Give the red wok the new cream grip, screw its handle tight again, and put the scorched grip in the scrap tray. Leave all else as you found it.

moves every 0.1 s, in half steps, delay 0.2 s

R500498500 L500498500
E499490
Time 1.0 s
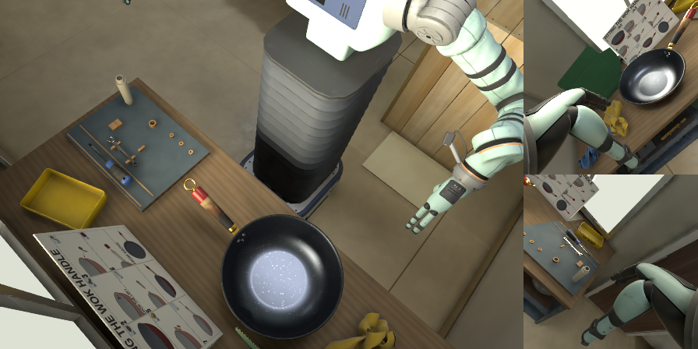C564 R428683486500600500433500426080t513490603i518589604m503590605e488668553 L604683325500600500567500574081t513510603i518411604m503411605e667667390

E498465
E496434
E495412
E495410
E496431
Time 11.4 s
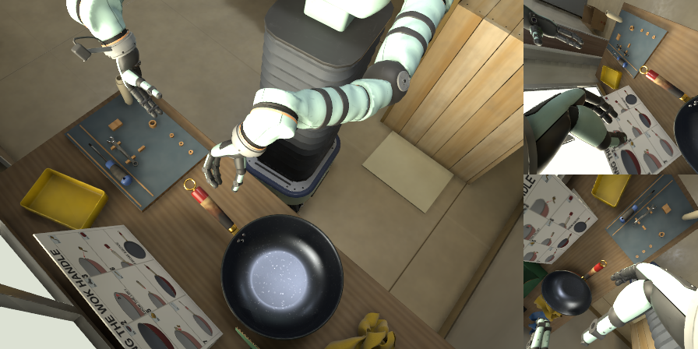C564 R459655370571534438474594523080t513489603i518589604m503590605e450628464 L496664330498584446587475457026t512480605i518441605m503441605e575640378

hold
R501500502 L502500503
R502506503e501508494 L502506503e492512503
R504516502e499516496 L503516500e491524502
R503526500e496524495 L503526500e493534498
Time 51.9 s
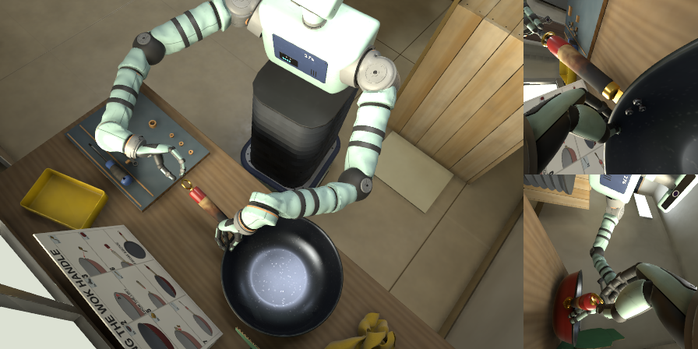C564 R460724363554550432580445523015t513525605i518553605m503553605e435704455 L497743319498584446586474456000t513466603i518458604m503457603e581719358

hold
R515500494498502501500
R526506485t500503500i500498500m500498500
R527508482t500506500i500496500m500496500
R524506485493498508500i500496500m500496500
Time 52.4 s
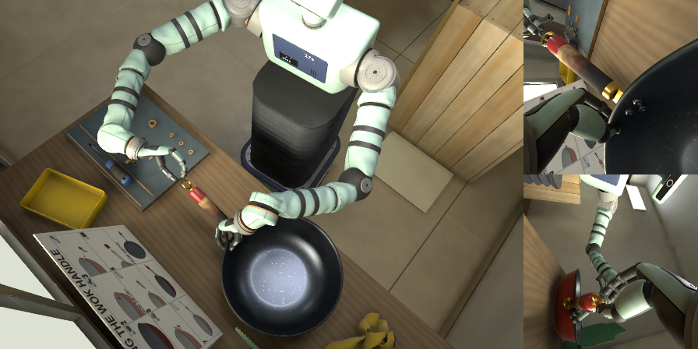C564 R463725361554550432580444522015t513525605i518553605m503553605e435705454 L497743319498584446586474456000t513466603i518458604m503457603e581719358

R515502494464484532500t500505500i500496500m500495500
R507500502433468558500t500505500i500495500m500495500
R502500506419462569500t500505500m500495500
R501502504417460570500i500494500m500495500
R500502503419460571500t500503499i500497499m501500500
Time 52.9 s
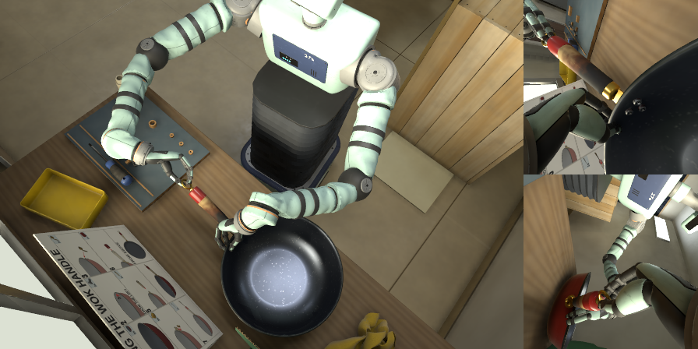C564 R466726359552537423584491553002t513532605i518549606m503546605e438702450 L497743319498584446586474456000t513466603i518458604m503457603e581719358

R500500503419462571500t500508497i500494498m500499499
R498498501417462573500t501514494i499491496m500498498
R498498501417460573500t501518493i499489495m500496498e484482522
R498498501417460570500t501515494
R498496501417462570500m500496498
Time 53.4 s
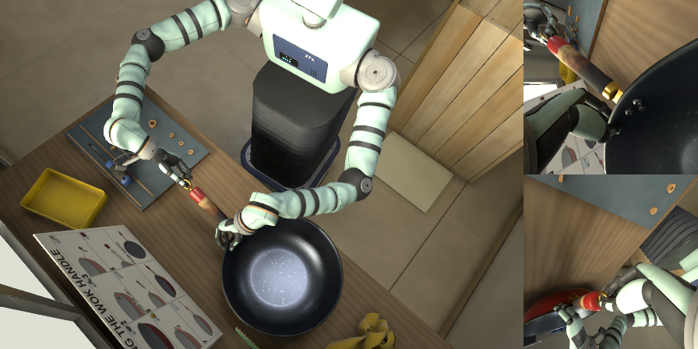C564 R466726358565514425536581546000t514536604i517544605m503543604e434696454 L497743319498584446586474456000t513466603i518457604m503457603e581719358

R498494501417462570500
R498494501417462570500
R498494501417462570500
R500494500417460570500t500510496i500493497m500498499
R501492502416460568500t500503499i500498499m500499500
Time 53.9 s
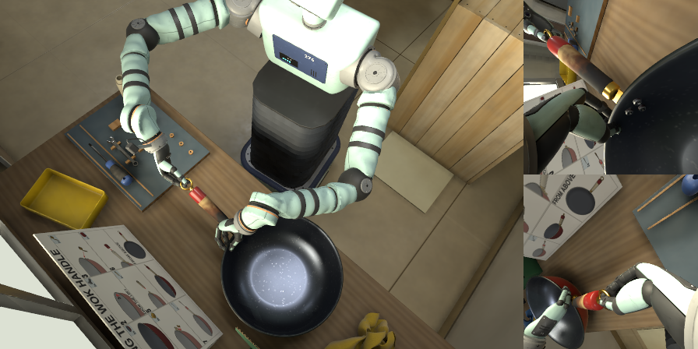C564 R466726358583512446469591472000t514536604i517545605m503542604e430699464 L497743319498584446586474456000t513466603i518457604m503457603e581719358

R502492503423466561500t500499500i500501500m500501500
R501494504466488525500t500498500i500501500m500501500
R500496503515508486500t500498500i500501500m500502500
R496494508538518467500t500498500i500502500m500503500
R488492514542520463500t499494500i500506500m500507500
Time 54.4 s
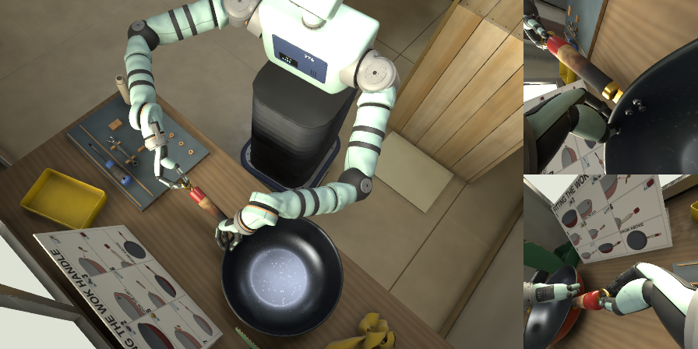C564 R466726358587521456452556432000t514534604i517547605m503544604e429704468 L497743319498584446586474456000t513466603i518458604m503457603e581719358

R483490520545522461500t499493500i500507500m500508500
R480488523549524458500t499493500i501507500m501508500
R484490519560528450500i501503500m500504501
R491492512570534440500i501500501m500501501
R498496507575536436500i500498500e514478459
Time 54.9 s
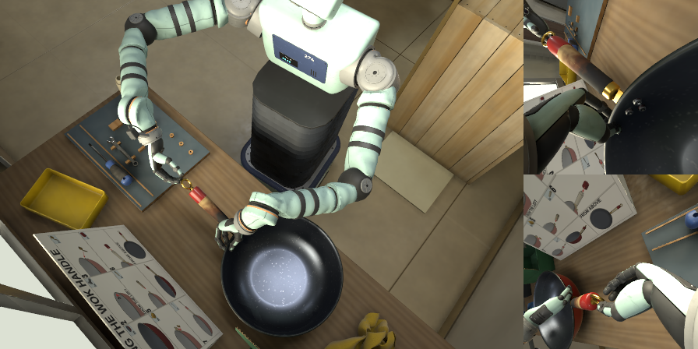C564 R460724362582510443474594478015t513526604i518555605m503554604e428698468 L497743319498584446586474456000t513466603i518458604m503457603e581719358

R504498505576534435500m500499500
R506496505577534437500
R505496506576536438500
R506494505575536436500
R506496505575536436500
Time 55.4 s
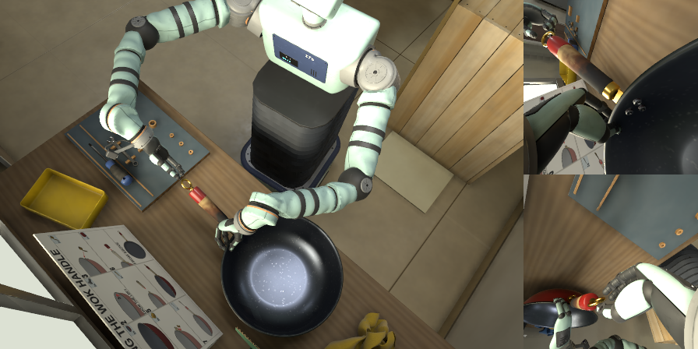C564 R460724363565514425537580547015t513525604i518553605m503554605e432694459 L497743319498584446586474456000t513466603i518458604m503457603e581719358

R505494504575536436500
R505494504575534436500
R505494504575534436500
R505492504575536436500
R505492504575536436500
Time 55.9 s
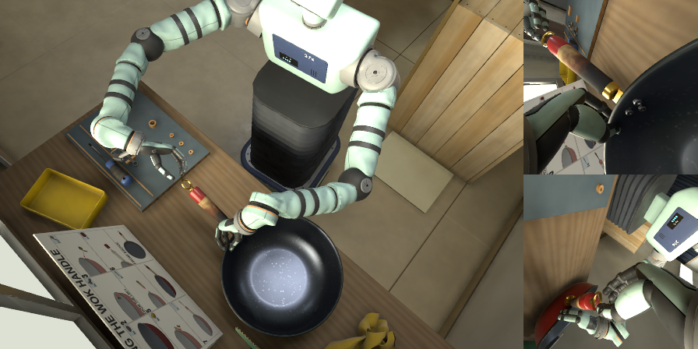C564 R460724363552538424584490553015t513525604i518553605m503554605e435699453 L497743319498584446586474456000t513466603i518458604m503457603e581719358

R504494502568534441500
R502494503542522463500
hold
hold
hold
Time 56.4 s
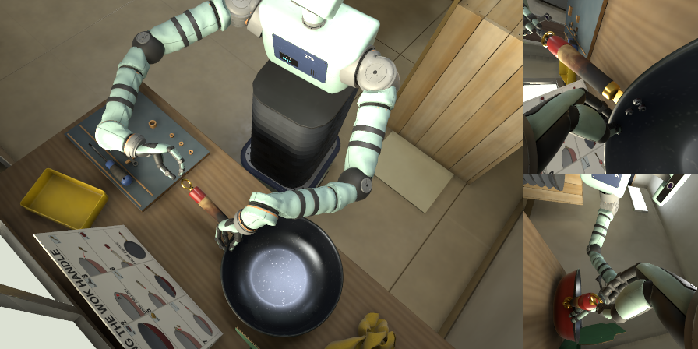C564 R460723363553550432580445522015t513525604i518553605m503554605e434703456 L497743319498584446586474456000t513466603i518458604m503457603e581719358

R517504492500500500500
R527510482t499501500i500498500m500497500
R528508481t499504500i500496500m500495500
R524506485494496505500
R514504495464484529500t500504500i500496500m500495500
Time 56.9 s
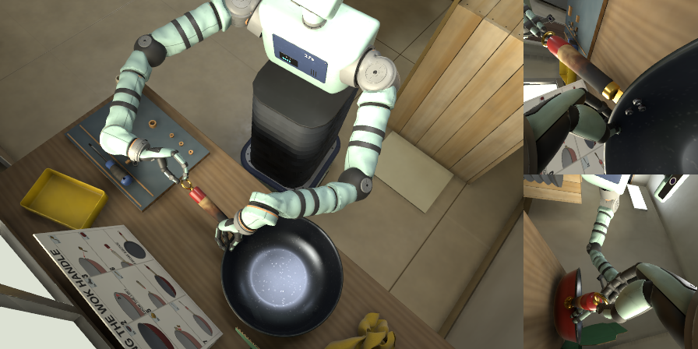C564 R465726359553550432580445523011t513527604i518551605m503550605e436705453 L497743319498584446586474456000t513466603i518458604m503457603e581719358

R507502502432468556500t500504500i500496500m500495500e514478472
R502500503419462569500i500495500m500495500
R501502504419462571500t500503500i500495500m500495500
R500500503419462571500t500499500i500494500
R500500503417460570500t500504499i500497499m500499500
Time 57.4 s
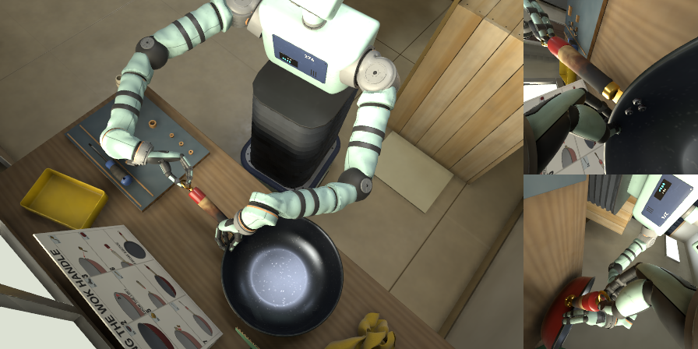C564 R465727358554529421577521561002t513530605i518547606m503543605e437700449 L497743319498584446586474456000t513466603i518458604m503457603e580719358

R500500503417460570500t501510496i500493496m501499498
R498498501416462571500t502517494i499491495m501497498
R497496500416462571500i499492495m500497498
R498496501417462570500t501514495i499493496m500497499
R498496501417462570500i500492496
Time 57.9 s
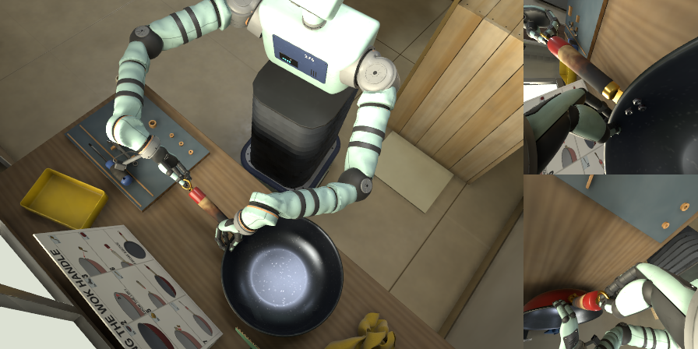C564 R465726358569510429522591535000t514535603i517543604m504541604e433696456 L497743319498584446586474456000t513466603i518457604m503457603e581719358

R500494500417462570500
R500494500417462570500e490516530 Li497526483m502520485
R498494501416460571500t500509497i500494498
R501492502415460569500t500503499i500498499m500499499
R501492502425466559500t500499500i499500500m500500499
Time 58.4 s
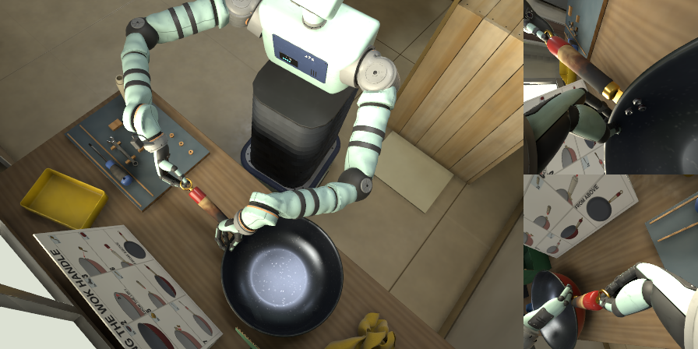C564 R466726358586515451461580455000t514535603i517543604m504542604e429699465 L497743319498584446586474456000t513466603i518457605m503457603e581719358

R501494502468488524500t500498500i499501500m500501500
R501496504515508486500t500498500i500501500m500502500
R497494510536518468500t500497500i500502500m500503500
R491492514542520463500t500494500i500506500m500507500
R483490520545522461500t499494501i501507500m500509500
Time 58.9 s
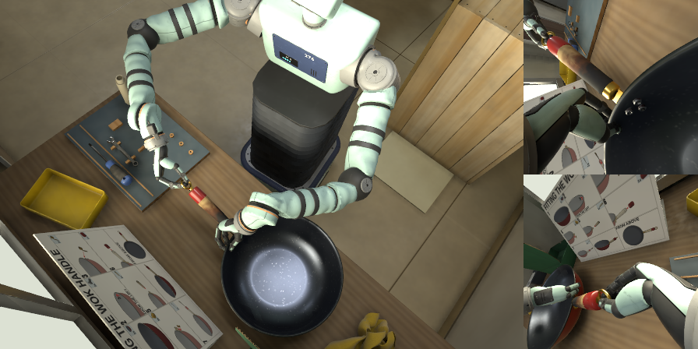C564 R465725359587518454455565439000t514533603i517546605m504545605e429702468 L497743319498584446586474456000t513466603i518457605m503457603e581719358

R478488524550524457500i501507500m500509500
R482490519561528449500
R491492512571532441500t499498500i500501500m500501500
R499496506576534438500
R504496505576536438500
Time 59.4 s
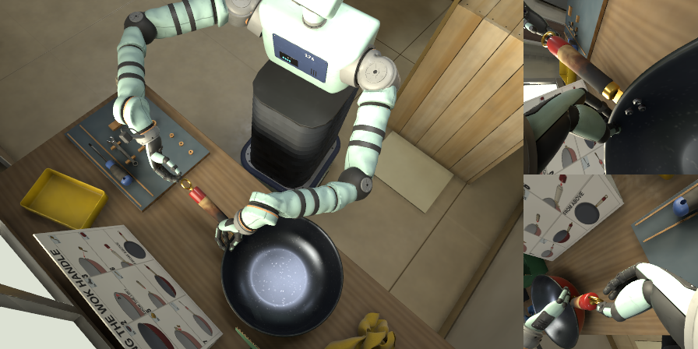C564 R460724363579508439485599494015t513527604i518554605m504555605e429696466 L497743319498584446586474456000t513466603i518457605m503457603e581719358

R506496505576536438500
R505496506575534436500m500499501
R505496504575534436500
R505494504577536437500
R506494505577536437500
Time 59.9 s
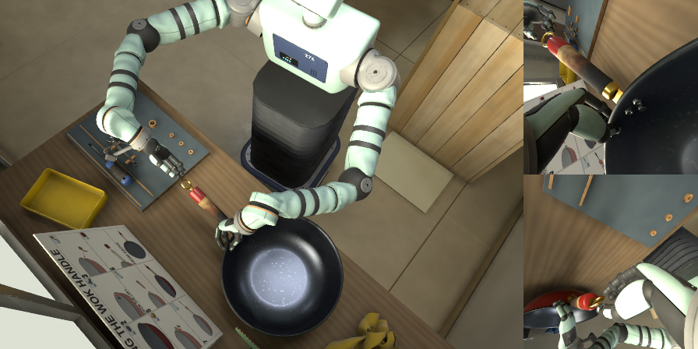C564 R460724363562517423550567555015t513526604i517553605m504553605e433695457 L497743319498584446586474456000t513466603i518457605m503457603e581719358

R506494505575536436500e514516475
R505494504575536436500
R504494502575536436500
R504494502575536436500
R502494503568532441500
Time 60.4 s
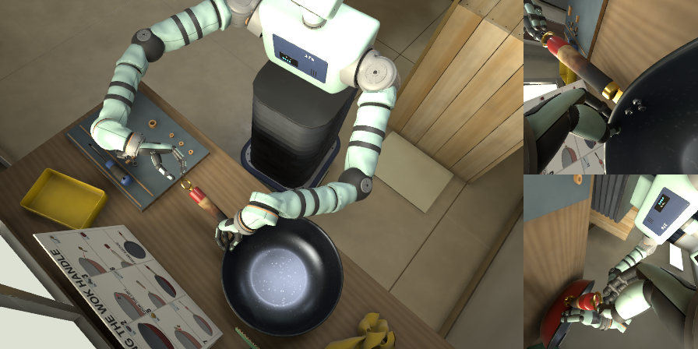C564 R460724363552541425585481549015t513526604i517553605m504553606e435700453 L497743319498584446586474456000t513466603i518457605m503457603e581719358

R502494503542520463500
R504496505515508486500
hold
hold
R514500492
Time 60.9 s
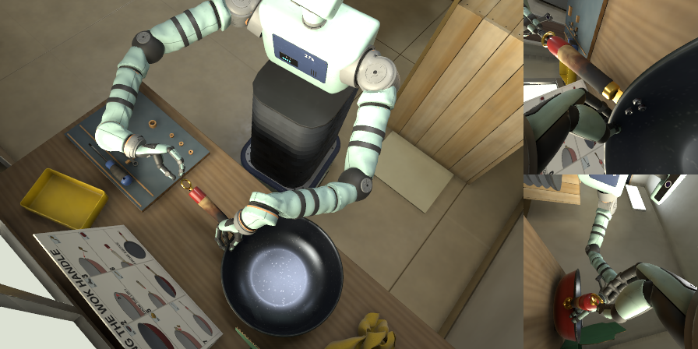C564 R460724363554550432580444522015t513526604i517553605m504553606e434703456 L497743319498584446586474456000t513466603i518457605m503457603e581719358

R524506482497498502500t500502501i500499501m500497500
R528506481t500504501i500497501m500494500
R525506486494498505500t500504500i500496500
R514504495464484529500t500506500i500494500m500494500
R506502501433468558500t500506500i500494500m500494500
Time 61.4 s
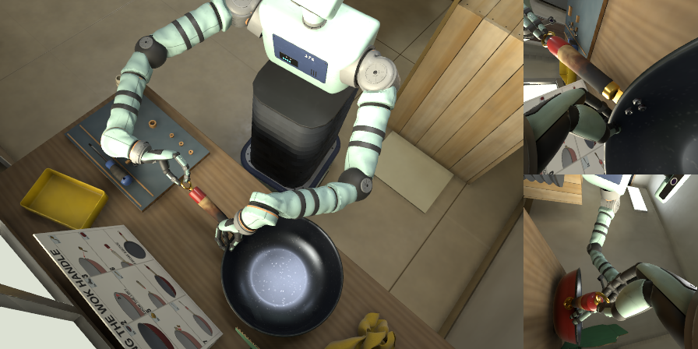C564 R465726359554549432581446525009t513528605i517551606m504548606e437704452 L497743319498584446586474456000t513466603i518457605m503457603e581719358

R502500503419462569500t500505500i500499500
R501500504417462570500i501498499m500498499
R501500504417462570500t500507497i500494497m500499498e496472501
R500500503416460571500t501513495i500489497m500497498
R498500501417460573500t501514494i499489496m500497498
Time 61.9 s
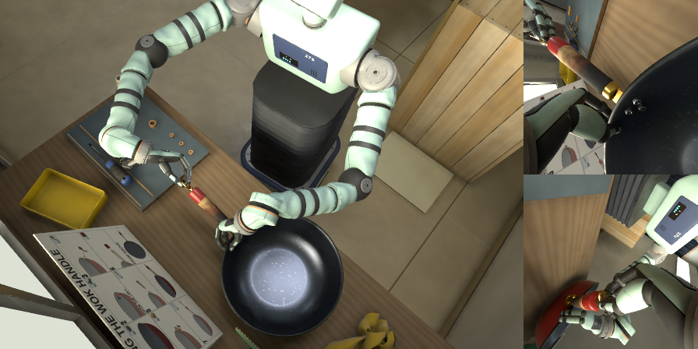C564 R465726358556526421572531562001t513532605i518549606m504543605e437698450 L497743319498584446586474456000t513466603i518457605m503457603e581719358

R498498501417462570500t501511496i500491497m500498499
R498496501417462570500t500509496i500493497
R498496501417462570500t500509496m500497498
R498496501416462568500t499511496i499494498
R498496501416462568500t499512495i499493497m500496498
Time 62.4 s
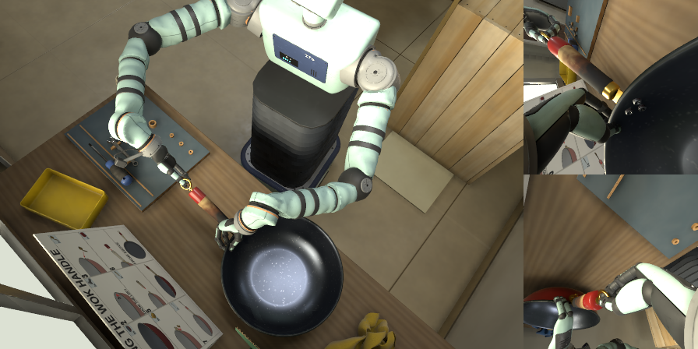C564 R465726358574509433507598521000t514535604i518544605m504542604e432695458 L497743319498584446586474456000t513466603i518457605m503457603e581719358

R498492501415462569500t499513495
R498492501416462568500t499509497i500494498m500497499
R501492502416462568500t500503499i500498499m500499499
R501492502424466562500t500499500i501500500m500501500e497540520
R500494503468486524500t500498500i500501500
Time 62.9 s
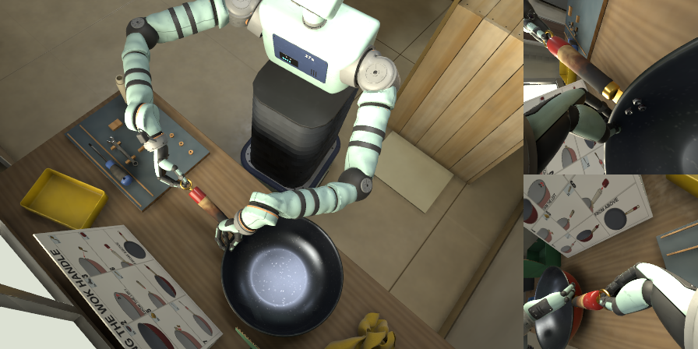C564 R465726358588520457454559434000t514536604i517545605m503542604e429702467 L497743319498584446586474456000t513466603i518457605m503457603e581719358

R501496504514508485500t500498500i500502500m500502500
R496494508536518468500t500497500i500502500m500503500
R489492516542520463500t500494500i500506500m500507500
R483488520545522461500t499493500i500507500m500509500
R480488523551524459500i500507500m501508500
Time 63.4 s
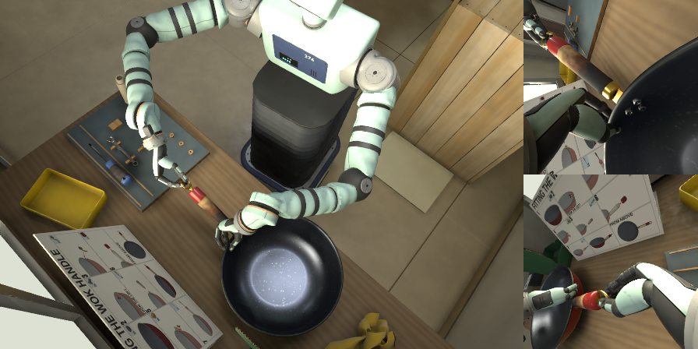C564 R464725359587515453458572446004t514532604i517549605m503547605e428700468 L497743319498584446586474456000t513466603i518457605m503457603e581719358

R483490518563528450500i500503500m501504500
R490492510571532441500i501500500
R498496507576536438500m500499500
R503498508577536437500t499499501i500499500m500499501
R505498506577536437500
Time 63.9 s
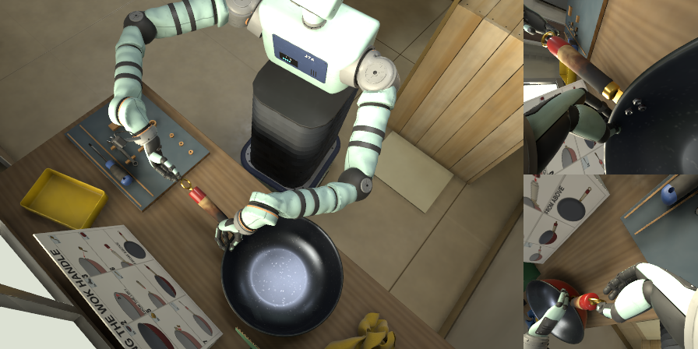C564 R459723362576508436497600509015t513526604i518554605m504554605e429694464 L497743319498584446586474456000t513466603i518457605m503457603e581719358

R505496504575536436500
R506496505575534436500
R506494505575534436500
R505494504576536438500
R505494504576536438500e517514472
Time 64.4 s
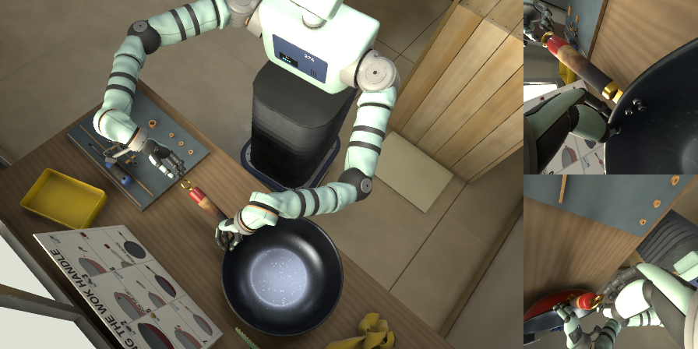C564 R459724363558523422566544561015t513525605i517553605m504553606e434695455 L497743319498584446586474456000t513466603i518457605m503457603e581719358

R505492504575536436500
R505492504575536436500
R505494504575534436500
R504494502570532440500
R502496503542522463500
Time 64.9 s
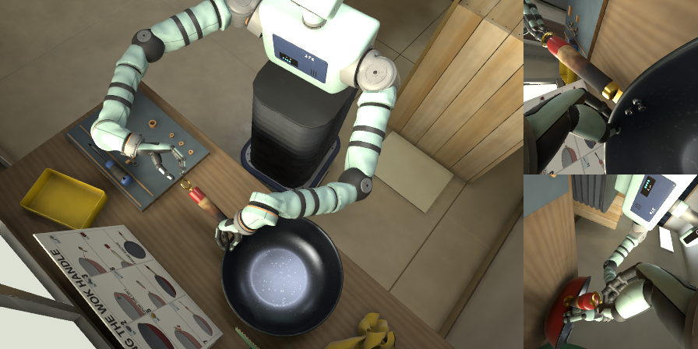C564 R460723363553545428585464540015t513525605i517553605m504553606e435700453 L497743319498584446586474456000t513466603i518457605m503457603e581719358

R502496503513508488500
hold
hold
R515502494500500500500
R526508485t500504500i500498500m500497500
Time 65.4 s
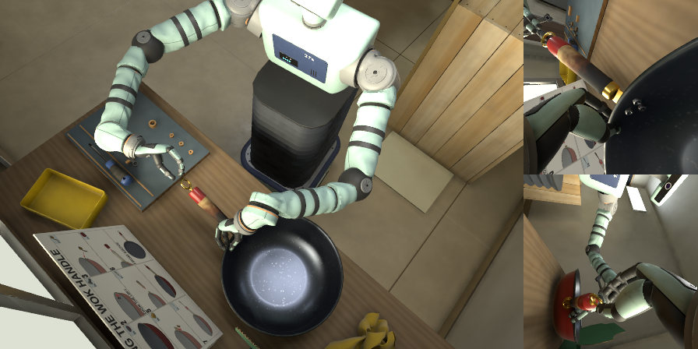C564 R460723363554550432580445523015t513525605i517553605m504553606e434702455 L497743319498584446586474456000t513466603i518457605m503457603e581719358

R528508481501500502500t500506500i500496500m500494500
R524506485495498506500t500506500i500496500
R515504494464484529500t500506499i500495500m500494499
R507502502432468556500t500506500i500495500m500494500
R502500506419462569500t500505500i500495500m500495500
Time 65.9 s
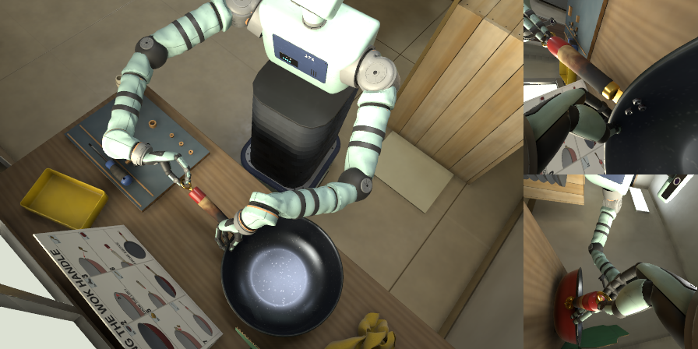C564 R465726358553547430583455533004t513531605i517550605m504547605e438703450 L497743319498584446586474456000t513466603i518457605m503457603e581719358

R501502504417460570500t500499500i500494500m500496500
R500500503417460570500t500503499m500499499e499470498
R500500503417460570500t501509497i500494498m500498499
R500498503416460571500t501516494i500491495m500497498
R498498501416462571500t501520492i500490494m500496497
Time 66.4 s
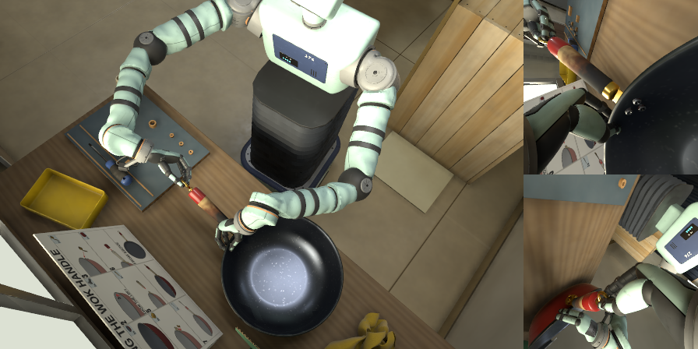C564 R465726358559522422562549561000t513532605i517546606m504542605e437696450 L497743319498584446586474456000t513466603i518457605m503457603e581719358

R497498500417462570500t501518493m500496498
R497496500417462570500i499493497m500495498
R498494501417462570500m500494497
R498494501416462568500t499515494
R500494500416460568500
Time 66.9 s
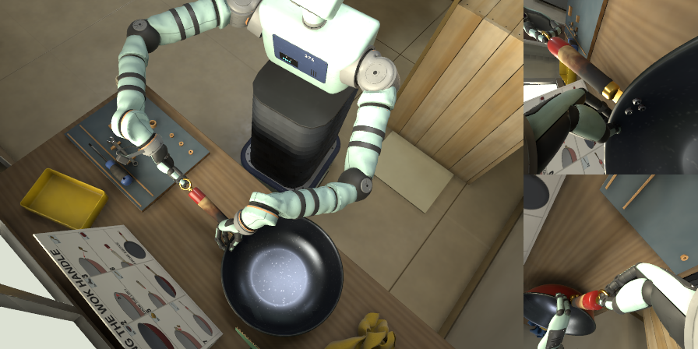C564 R465726358579510440486599497000t515536604i517545605m503542605e431694459 L497743319498584446586474456000t513466603i518457605m503457603e581719358

R500494500416460568500t499511496i500493497m501496498
R501492502415460567500t500504499i500498499m501499500
R502492503423466561500t500499500i500501500m500501500
R502494503466486525500t500499500i500501500m500501500
R501496504514508485500t500498500i500501500m499502500
